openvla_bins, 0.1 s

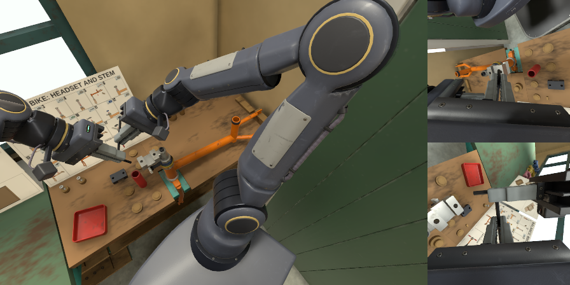R -243 -10 538, -79 51 35, -56 -36 -75, 6. L -240 35 515, 56 36 75, -81 45 38, 5. Base. Camera 1511, 0 -55 -84

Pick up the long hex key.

128 128 128 128 128 128 48 128 128 128 128 128 128 1 128 128 128
